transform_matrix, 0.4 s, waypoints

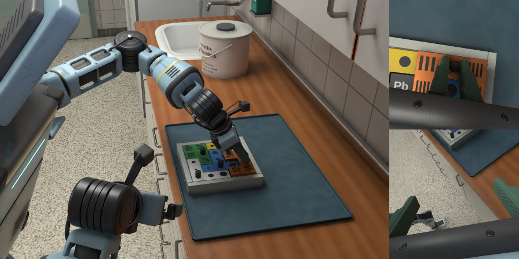R 416 -100 257, 13 77 -63, 98 -20 -4, 110. L 616 329 65, 54 11 -84, 19 -98 -1, 15. Base. Camera 548 -697 785, -6 85 -52, 100 7 -1
right matrix: 0.155 0.979 0.129 0.416 0.611 -0.198 0.766 -0.100 0.776 -0.040 -0.629 0.257; gripper: 0.110
left matrix: 0.821 0.189 0.539 0.616 0.154 -0.982 0.110 0.329 0.550 -0.007 -0.835 0.065; gripper: 0.015
base: 0.000 0.000 0.000

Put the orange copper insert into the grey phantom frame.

right matrix: 0.154 0.980 0.129 0.416 0.611 -0.197 0.767 -0.100 0.776 -0.039 -0.629 0.257
left matrix: 0.820 0.188 0.540 0.616 0.153 -0.982 0.109 0.329 0.551 -0.007 -0.834 0.059; gripper: 0.000
